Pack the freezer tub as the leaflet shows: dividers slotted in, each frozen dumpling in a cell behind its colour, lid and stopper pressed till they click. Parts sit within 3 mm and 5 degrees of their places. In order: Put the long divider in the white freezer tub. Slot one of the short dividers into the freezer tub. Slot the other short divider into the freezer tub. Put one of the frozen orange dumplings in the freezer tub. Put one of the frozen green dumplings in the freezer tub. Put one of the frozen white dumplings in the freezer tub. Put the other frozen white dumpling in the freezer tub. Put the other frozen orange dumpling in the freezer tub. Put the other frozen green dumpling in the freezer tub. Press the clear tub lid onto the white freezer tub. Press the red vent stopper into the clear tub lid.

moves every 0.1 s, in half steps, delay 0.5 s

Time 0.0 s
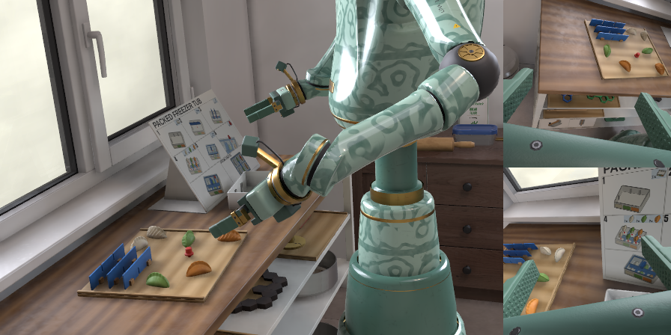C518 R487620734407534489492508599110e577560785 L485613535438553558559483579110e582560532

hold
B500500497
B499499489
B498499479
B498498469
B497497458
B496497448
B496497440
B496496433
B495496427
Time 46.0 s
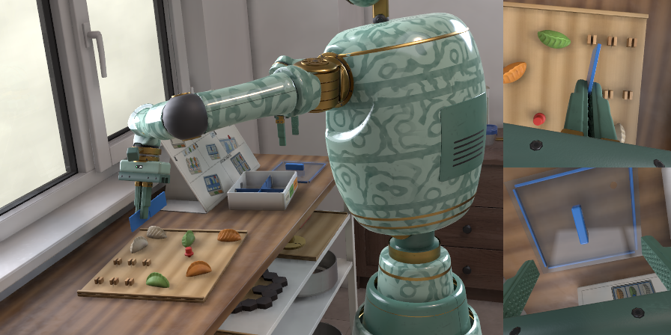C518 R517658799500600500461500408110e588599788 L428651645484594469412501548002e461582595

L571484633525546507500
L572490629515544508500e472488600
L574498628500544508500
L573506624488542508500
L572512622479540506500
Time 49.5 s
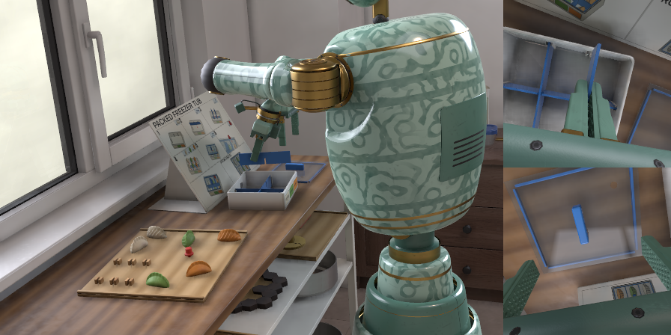C518 R517658799500600500461500408110e588599788 L489661756464593509526501597002e475585693

L499498498
L499500498
L499504498
L502508499501500498500
L502508499
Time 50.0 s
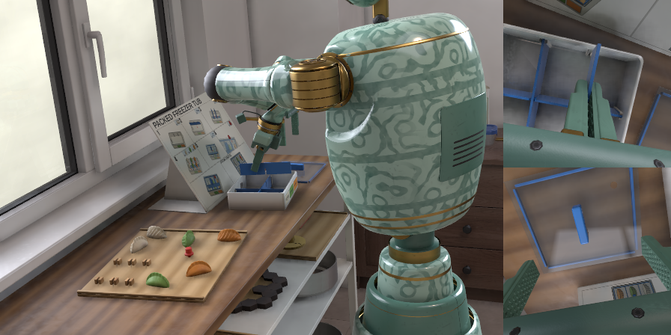C518 R517658799500600500461500408110e588599788 L489667756463593509526501597002e475587693

L499508498
L496508499
L494506502
L496506501
L498506501
L500508500501500502500
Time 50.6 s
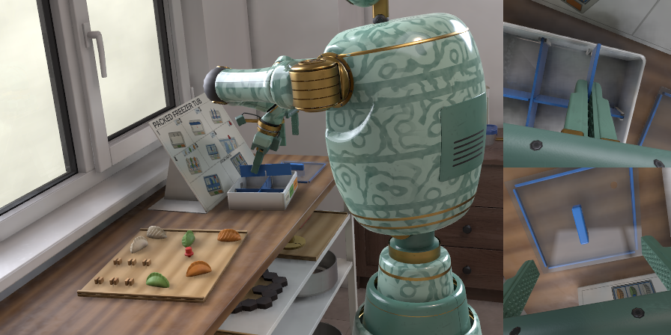C518 R517658799500600500461500408110e588599788 L489668756464593510526500597002e475589693

L500508500501500504500
L499508498502500506500
L501508498502500508500
L501510498
L500510500501500504500
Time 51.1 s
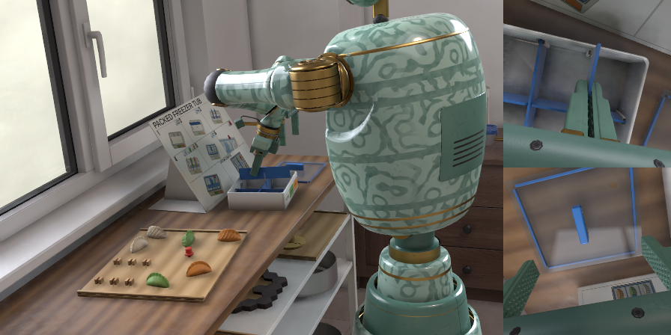C518 R517658799500600500461500408110e589599788 L488670756464593510526500597002e475590693

L500508500
L500510500
L500510500
L499510498
L499512498
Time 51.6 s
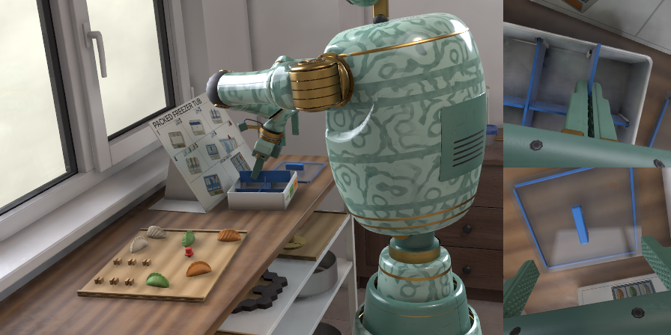C518 R517658799500600500461500408110e588599788 L488673756460591511526500597002e477592694

L500512500
L500512500
L500510500
L499510498
L499510498
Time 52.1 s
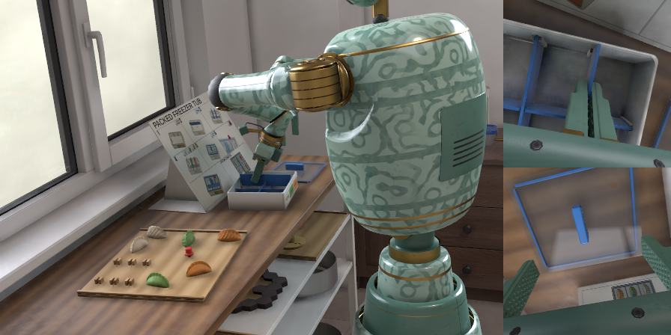C518 R517658799500600500461500408110e588599788 L488676756459591511526500597002e477594694

L499512498
L499512498
L500512500
L500510500
hold
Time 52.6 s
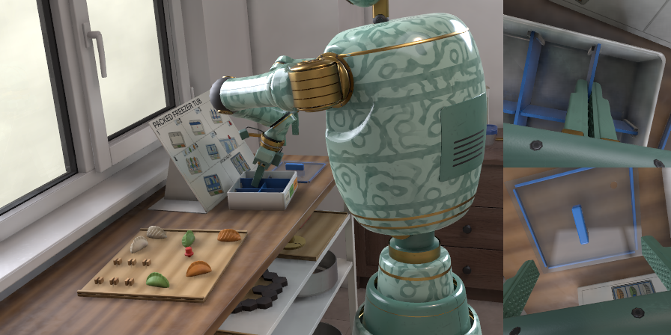C518 R517658799500600500461500408110e588599788 L488679756459591511526500597002e478596694

L499498498
hold
hold
hold
hold
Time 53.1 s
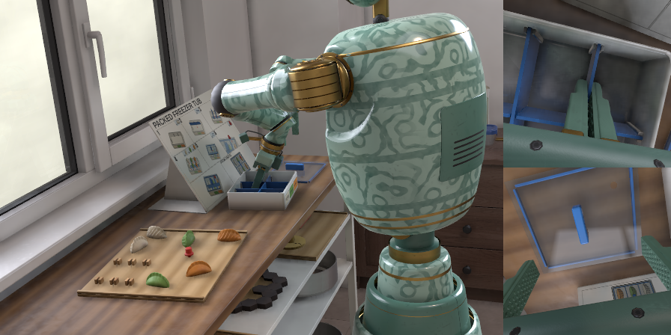C518 R517658799500600500461500408110e588599788 L488681756460591511526499597002e479597694

hold
L500500500500500500526
hold
hold
hold
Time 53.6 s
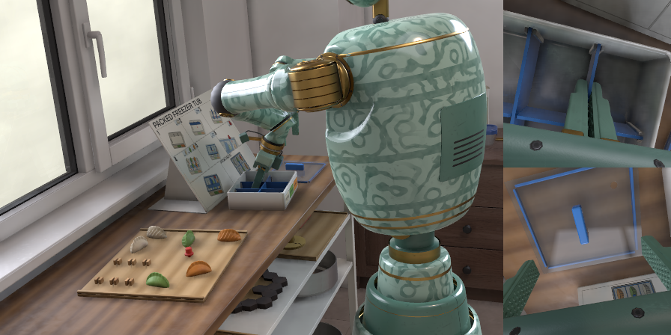C518 R517658799500600500461500408110e588599788 L488681756460591511526500597002e478597694

L501492498
L501480498
L501458498
L501436496
L497424484
L488426462499500496500
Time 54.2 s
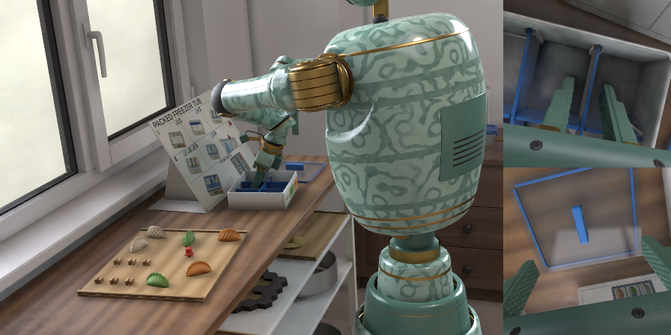C518 R517658799500600500461500408110e588599788 L488681756460591511526500597028e478597694

L479444431498500494500
L467468399498498492500
L461488376497496490500
L460498366498496488500
L459502364502496487500
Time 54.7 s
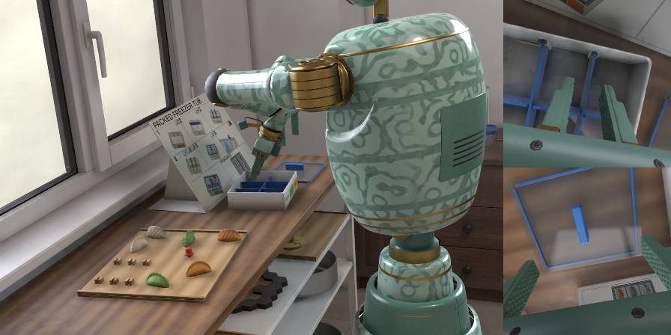C518 R517658799500600500461500408110e588599788 L488667754460591511526499597028e472586690

L459500364507496488500
L465500364510496484500e464500325
L474500364512494478500e485504306
L484500363505494474500e508504312
L493500360487494471500e525502340
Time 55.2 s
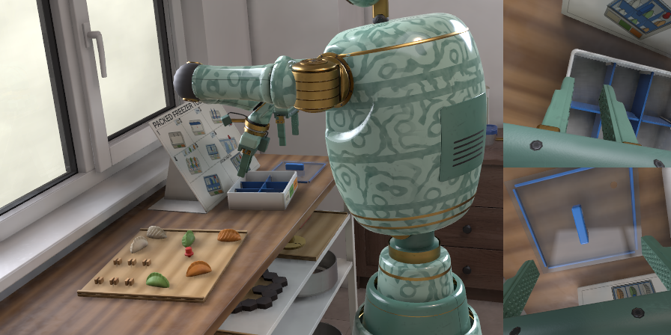C518 R517658799500600500461500408110e588599788 L479661725468594511524497597028e454581662

L502508380477494471500e528500391
L505526407474496476500
L502536439481498485500
L501536468489498493500
L500524492
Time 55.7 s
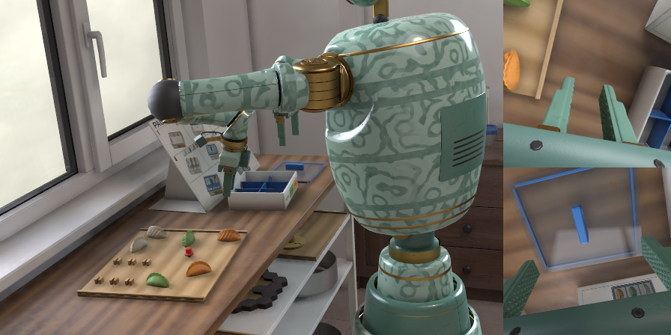C518 R517658799500600500461500408110e589599788 L472661689485598516518487598028e453581615

hold
L500500500
hold
hold
hold
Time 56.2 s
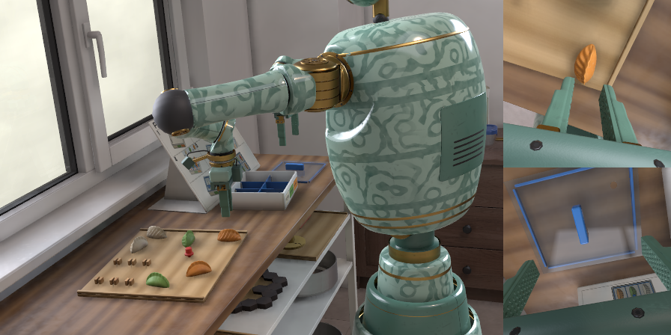C518 R517658799500600500461500408110e588599788 L472667672500600501514499599028e455583607

hold
hold
hold
L501500502
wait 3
L499512498498500501514
L499528496
L499542496499502498500
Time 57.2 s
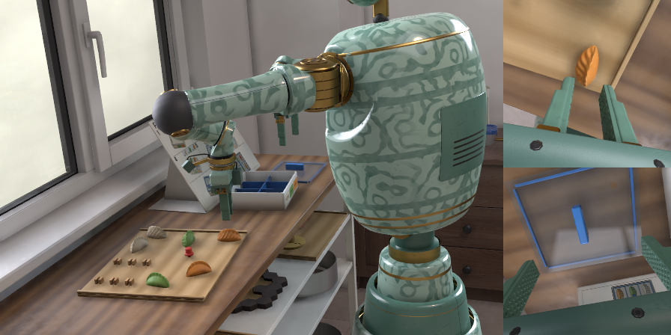C518 R517658799500600500461500408110e588599788 L472668672500600500514500599028e455583608

L498550499
L499544498
L500534500
L500518500
hold
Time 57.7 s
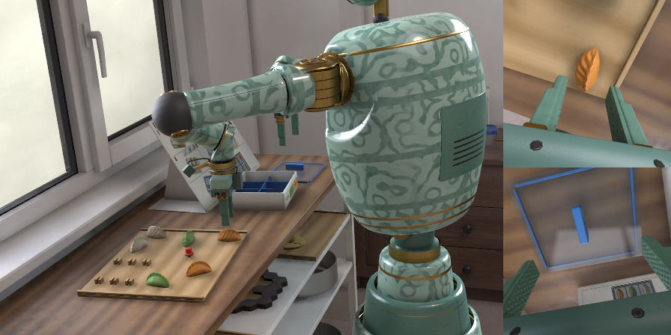C518 R517658799500600500461500408110e588599788 L472673672500600499514500599042e455585610

hold
L502498499500500500476
hold
hold
hold
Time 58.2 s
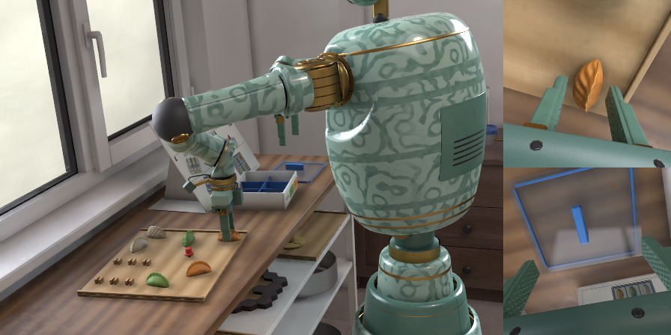C518 R517658799500600500461500408110e588599788 L471681672501600500515500599042e454588612

L499500498
L499488498
L500470500e500484494
L501442504501500502500e502474487
L500424513503500503500
L499424538509502510500
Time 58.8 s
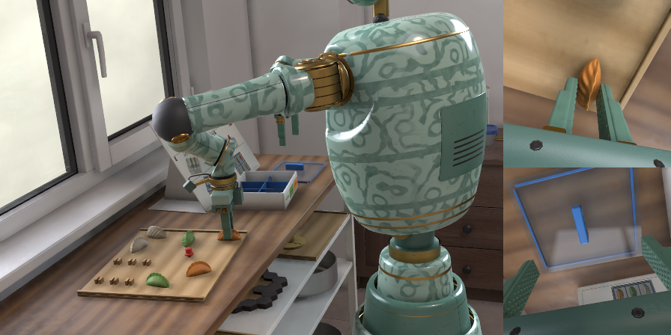C518 R517658799500600500461500408110e588599788 L472681672501600500515500599021e454588612

L498440570517502516500
L500464611525504520500
L504484639532504522500
L515494648529506519500e481504623
L526494649524506511500
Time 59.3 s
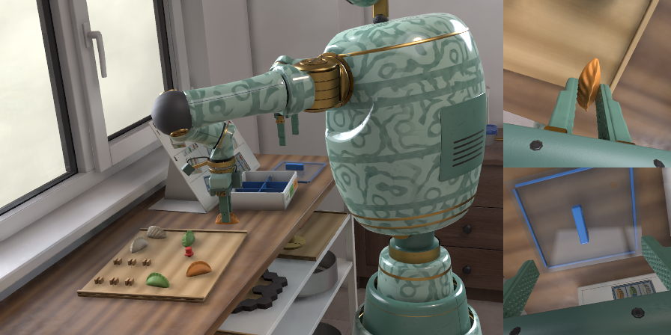C518 R517658799500600500461500408110e588599788 L471666675497600503515497599021e455583609

L536494648516506506500
L541496644510506497500
L545498641498506492500e531508637
L541500636486506489500e547502642
L540500632475506487500
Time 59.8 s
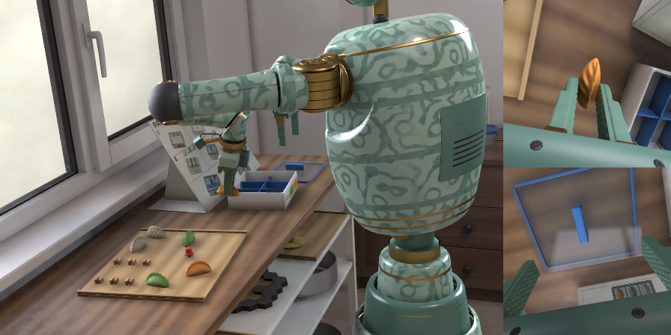C518 R517658799500600500461500408110e588599788 L473661710482595526521478595021e450583636

L537500623468504483500
L531508601468504483500
L523518577473504485500
L515526543483502491500
L508528519
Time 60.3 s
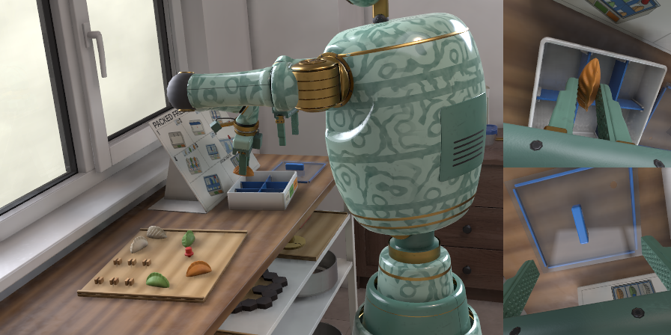C518 R517658799500600500461500408110e588599788 L484661746489597519524484596021e460585673

L499520504
L498508501
hold
hold
hold
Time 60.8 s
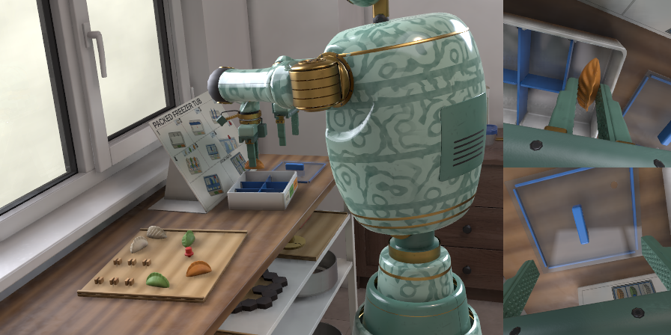C518 R517658799500600500461500408110e588599788 L489666763500600498526501597021e478590695

L500508500
L500520500500502500500
L502532499
L502540499
L500542500
L500542500
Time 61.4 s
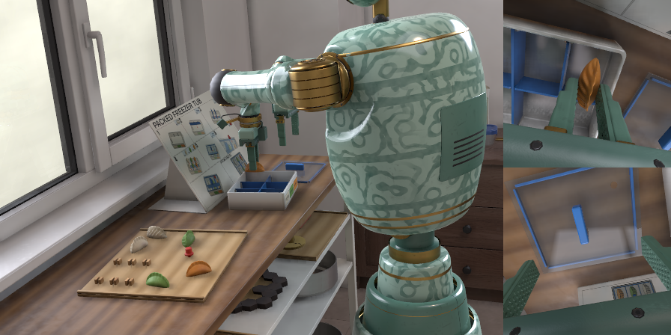C518 R517658799500600500461500408110e588599788 L489667764500600499526501597021e479591696

L502534499
L502524499
L499512498
hold
hold
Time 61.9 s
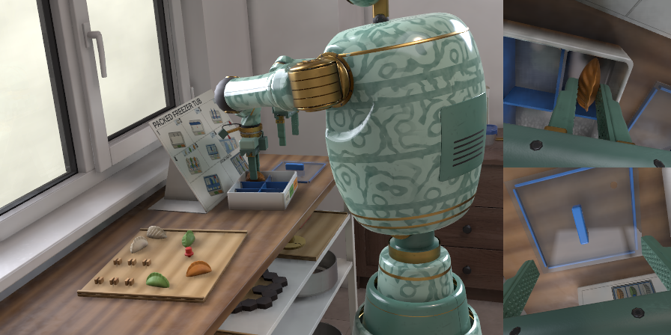C518 R517658799500600500461500408110e588599788 L489677764500600499527501596021e482598697

L499502498500500500505
hold
hold
L502498499
L502496499
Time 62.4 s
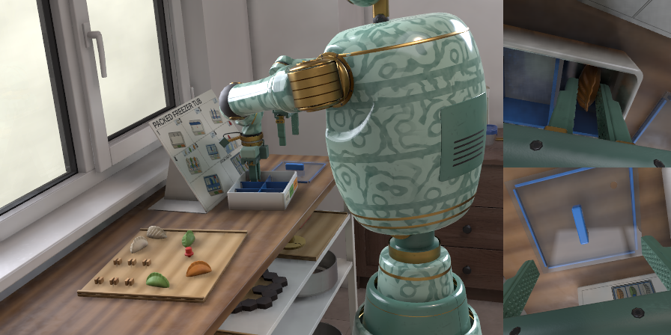C518 R517658799500600500461500408110e588599788 L489681764500600499527501596020e483600697

L500486500
L500470500
L499444498502502499500
L498424494502504501500
L489420478508512506500
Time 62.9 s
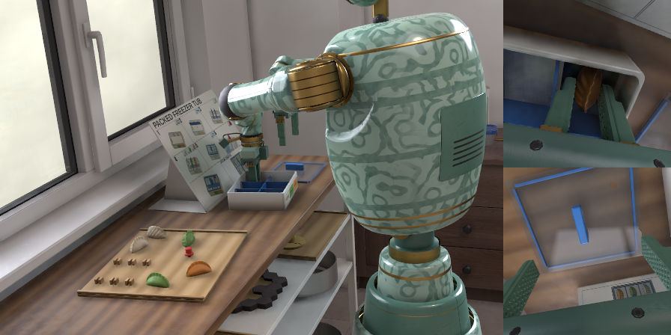C518 R517658799500600500461500408110e588599788 L489682764500600499527501596026e483600697

L477430459516522510500
L458454429524536516500
L445478402527548521500
L440492384525556520500
L440494376518560518500
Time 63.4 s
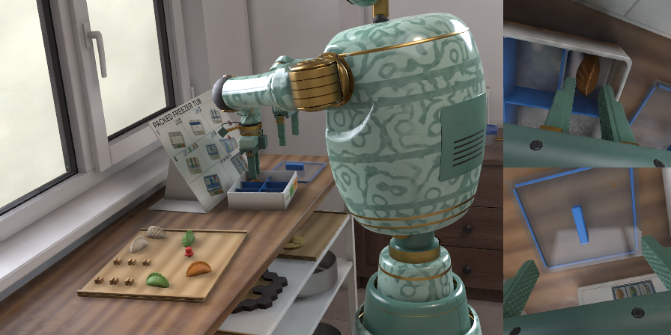C518 R517658799500600500461500408110e588599788 L488669763499600501529499596025e475590693

L442496371508562512500
L444498371498562507500
L443500367492562502500e486478356
L443500367492562500500e500480362
L441498367496562501500
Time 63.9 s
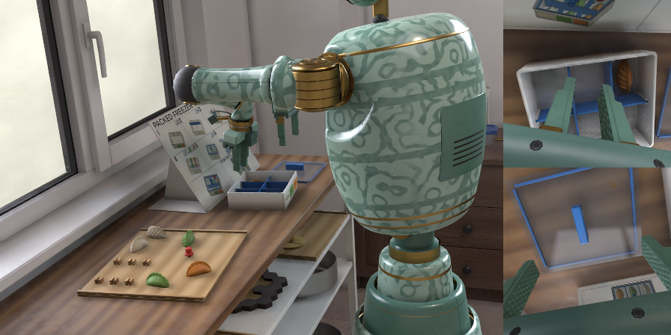C518 R517658799500600500461500408110e588599788 L476661740489596525565488575025e454581660

L442496369499562504500e528510356
L443496373504560507500e541522365
L446502383507556508500
L454514403509544510500
L466530429507532508500
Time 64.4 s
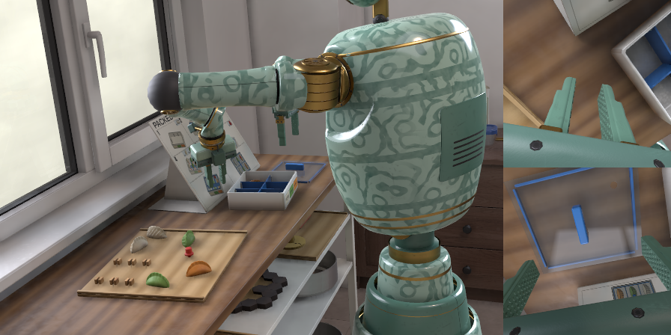C518 R517658799500600500461500408110e589599788 L461660706500596528595492529025e451577621

L479536458504518505500
L491530484
L499518496500502500500
hold
hold
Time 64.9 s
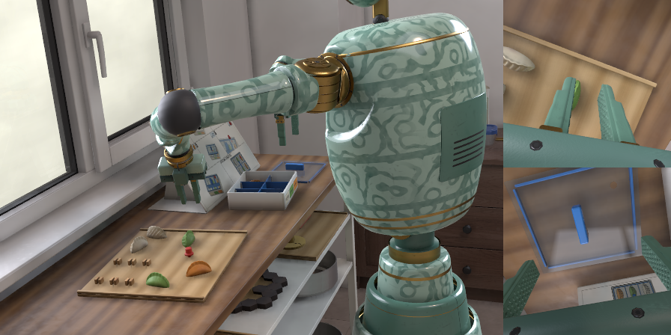C518 R517658799500600500461500408110e589599788 L448661677507594532598498482025e462583594

hold
L499514498500500500516
L499530498500502500500
L500544500
L500550500
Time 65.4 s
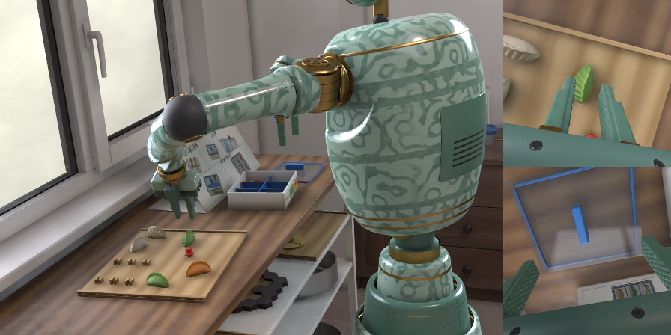C518 R517658799500600500461500408110e589599788 L446667674508594533597500476025e462583594

L499546498e493518517
L499536498501500502500
L501520498
hold
hold
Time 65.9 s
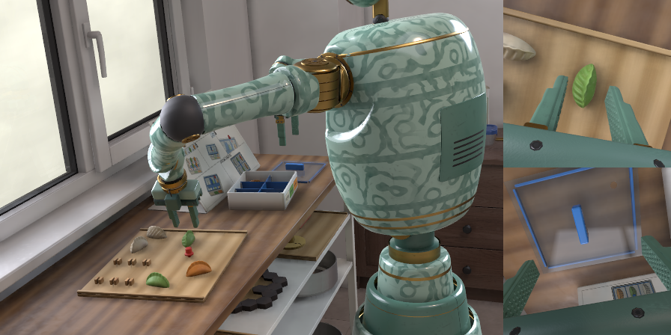C518 R517658799500600500461500408110e588599788 L446675674509594532597499475041e460584598

hold
L500498500500500500477
hold
hold
L502500499
L502498499
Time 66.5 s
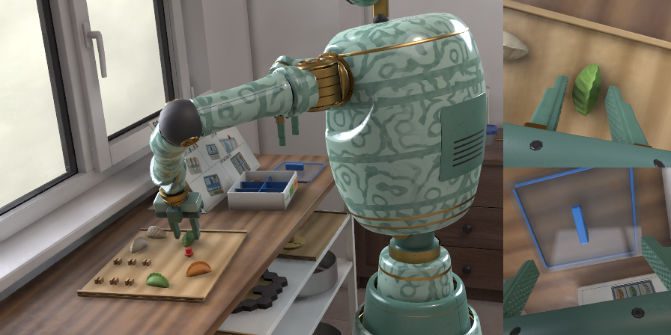C518 R517658799500600500461500408110e588599788 L446680674508594533597500475041e459587599

L502486499
L500470500
L501446502
L504428507500496500500
L516426525496484499500
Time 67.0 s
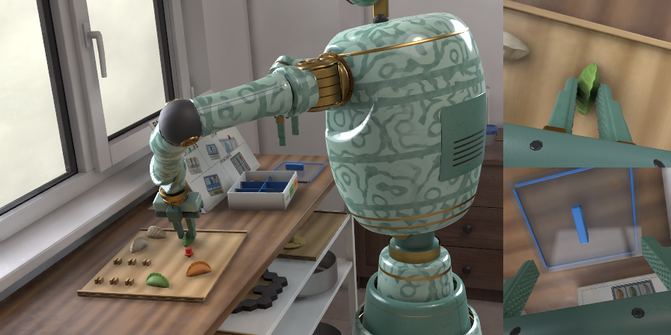C518 R517658799500600500461500408110e588599788 L446680674508594533597500475021e459587599

L528436550493472498500
L541462582491454497500
L552486603489440497500e451488602
L562498617489430499500
L564496623492426500500
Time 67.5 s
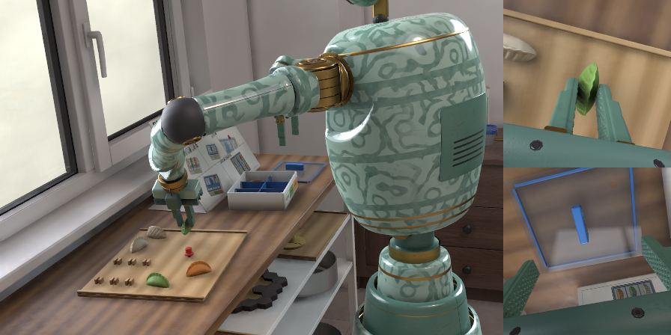C518 R517658799500600500461500408110e588599788 L446668675507594533597500477020e462584595

L567496624496424501500
L564496621499426502500
L564496621502426506500
L565496620504426507500e536510667
L561496613506430507500
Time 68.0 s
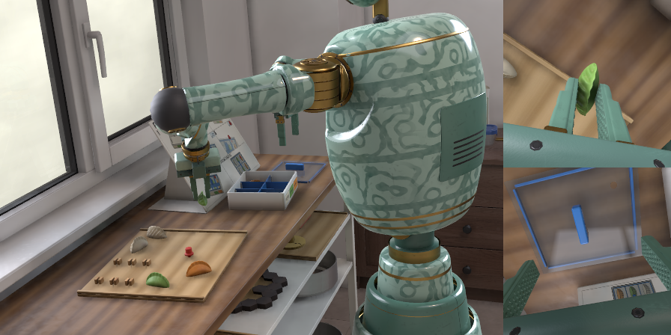C518 R517658799500600500461500408110e588599788 L459661699494597524596499527020e451582624

L557496606507436508500
L546508584507448508500
L536520562506462507500
L519526536505480503500
L506526513502492501500
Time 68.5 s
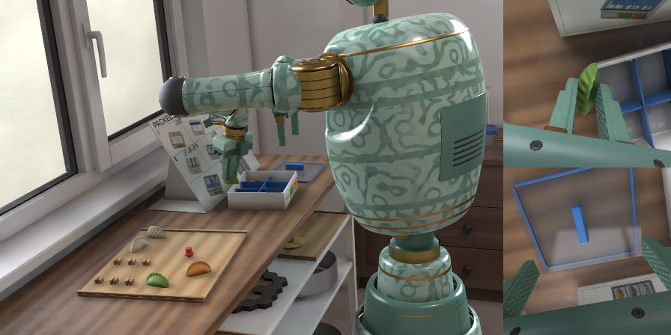C518 R517658799500600500461500408110e588599788 L475661732477596514558502581020e457586667

L498518501
hold
hold
hold
hold
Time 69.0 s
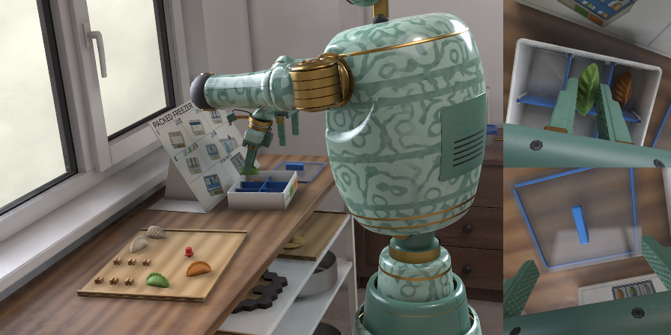C518 R517658799500600500461500408110e588599788 L485665749468594508526501597020e468591685

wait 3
L501510498
L501520498501500502500
L502532499
L502540499
L503544497
L502542499
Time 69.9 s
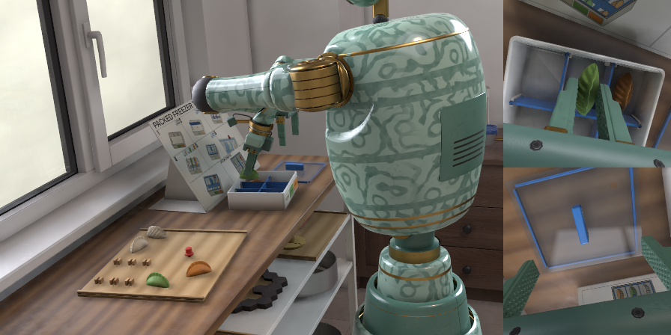C518 R517658799500600500461500408110e588599788 L484666749467594508526501597020e468593685

L502536499
L500526500e505508503
L500512500
hold
hold
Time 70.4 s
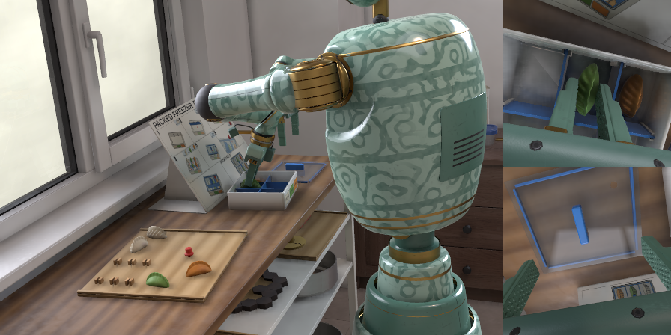C518 R517658799500600500461500408110e588599788 L485676749467594508526501597020e470599685

L500500500
hold
hold
hold
hold
hold
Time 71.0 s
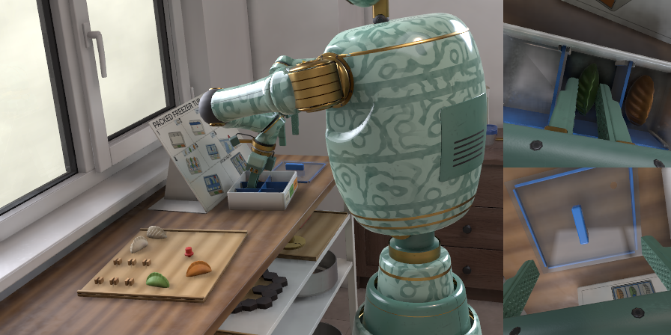C518 R517658799500600500461500408110e588599788 L485681749467594508526501597020e471600686

hold
hold
L500498500500500500506
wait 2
L501492498
L501482498
L499460498
L499434498
L490420486
L474422470501502502500
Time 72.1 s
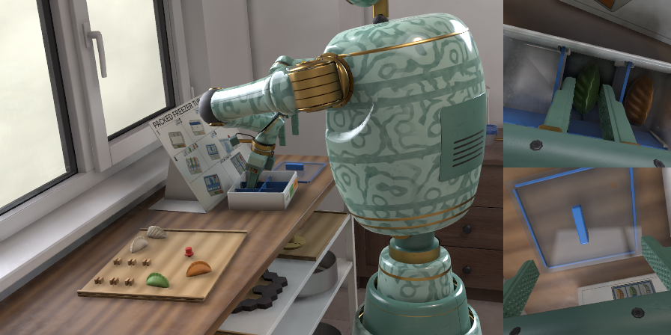C518 R517658799500600500461500408110e589599788 L485680749467594508526501597026e471600686

L446442447501506502500
L422472421501508502500
L406492403501508502500
L400496396501508504500
L400496398501508504500
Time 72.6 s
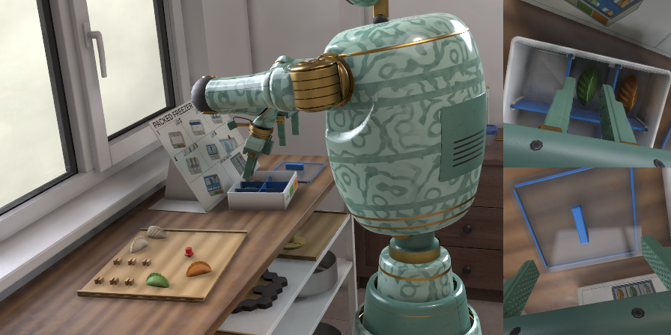C518 R517658799500600500461500408110e589599788 L482664746466594509526500596026e465589682

L402496398501510504500
L400498396499510504500e485488369
L400496397500508506500e497488373
L402496398502508506500e508492381
L405496401501508504500
